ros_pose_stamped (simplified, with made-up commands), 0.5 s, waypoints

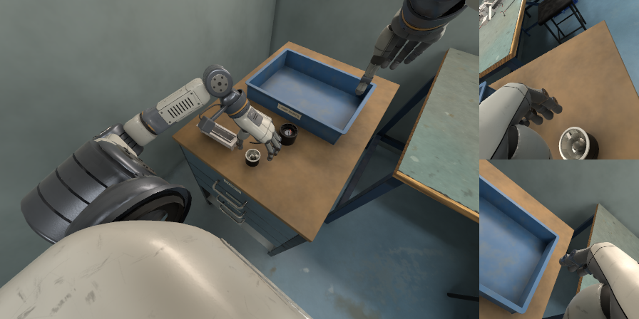R 537 49 267, 0 0 -100, 100 0 0, 96, tips 15 -12 123, 21 106 124, 4 106 125, -13 107 122, -28 104 102. L 353 194 57, 0 0 -100, -30 95 0, 75, tips 15 -2 125, 21 -93 126, 4 -92 126, -13 -93 122, -27 -92 108. Camera 92 42 514, 40 32 -86, 63 -78 0
right_pose: {position: {x: 0.5373, y: 0.0486, z: 0.2674}, orientation: {x: 0.708, y: 0.707, z: 0.000, w: 0.000}}
right_gripper: {position: 0.0960}
right_thumb: {thumb_x: 0.0149, thumb_y: -0.0120, thumb_z: 0.1231}
right_index: {index_x: 0.0211, index_y: 0.1056, index_z: 0.1242}
right_middle: {middle_x: 0.0039, middle_y: 0.1063, middle_z: 0.1253}
right_ring: {ring_x: -0.0126, ring_y: 0.1067, ring_z: 0.1216}
right_little: {little_x: -0.0281, little_y: 0.1043, little_z: 0.1022}
left_pose: {position: {x: 0.3534, y: 0.1936, z: 0.0570}, orientation: {x: -0.151, y: 0.988, z: -0.002, w: 0.000}}
left_gripper: {position: 0.0755}
left_thumb: {thumb_x: 0.0153, thumb_y: -0.0020, thumb_z: 0.1247}
left_index: {index_x: 0.0213, index_y: -0.0925, index_z: 0.1258}
left_middle: {middle_x: 0.0043, middle_y: -0.0924, middle_z: 0.1257}
left_ring: {ring_x: -0.0130, ring_y: -0.0926, ring_z: 0.1217}
left_little: {little_x: -0.0274, little_y: -0.0917, little_z: 0.1083}

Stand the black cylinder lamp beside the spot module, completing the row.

right_pose: {position: {x: 0.5374, y: 0.0486, z: 0.2673}, orientation: {x: 0.707, y: 0.707, z: 0.000, w: 0.000}}
left_pose: {position: {x: 0.4477, y: 0.1624, z: 0.0793}, orientation: {x: 0.024, y: 1.000, z: -0.001, w: -0.001}}
left_gripper: {position: 0.0829}
left_thumb: {thumb_x: 0.0153, thumb_y: 0.0018, thumb_z: 0.1245}
left_index: {index_x: 0.0213, index_y: -0.0961, index_z: 0.1255}
left_middle: {middle_x: 0.0045, middle_y: -0.0963, middle_z: 0.1256}
left_ring: {ring_x: -0.0129, ring_y: -0.0964, ring_z: 0.1215}
left_little: {little_x: -0.0273, little_y: -0.0970, little_z: 0.1059}
